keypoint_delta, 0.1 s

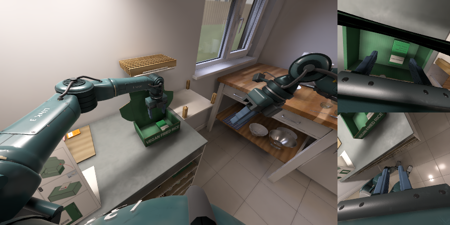R 245 283 296, -40 91 9, 89 36 28, 22. L -68 438 516, -3 100 6, 82 -1 58, 75. Base. Head 12 40. Camera 559, 0 64 77, 100 0 0

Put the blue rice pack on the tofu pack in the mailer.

R499499500501501500501501500 L457480466498501499501500495 B500500500
